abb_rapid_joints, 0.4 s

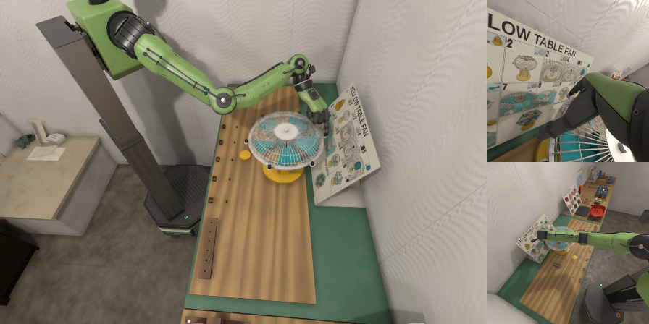R joints 28 50 72 -98 69, 453 -644 207, -9 -11 -99, -7 -99 12, 70, tips 41 -8 122, 14 109 122, 6 44 74, -10 40 66. Torso joints 820. Base. Camera -168 -1028 887, 35 50 -79, 76 -64 -7
MoveAbsJ [27.9,49.8,71.8,-97.8,68.8], vmax, fine, tool0;
g_MoveTo 69.8;
Set_thumb [40.9,-8.4,122.3];
Set_index [14.0,109.1,122.2];
Set_middle [6.0,43.7,74.4];
Set_ring [-10.0,40.4,65.8];
Set_torso [820.5];
Set_base [0.0,0.0,0.0];

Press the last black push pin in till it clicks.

MoveAbsJ [28.4,49.2,70.1,-96.8,68.5], vmax, fine, tool0;
g_MoveTo 67.7;
Set_thumb [40.8,-8.4,122.4];
Set_index [14.7,105.7,123.2];
Set_ring [-10.0,40.4,65.9];
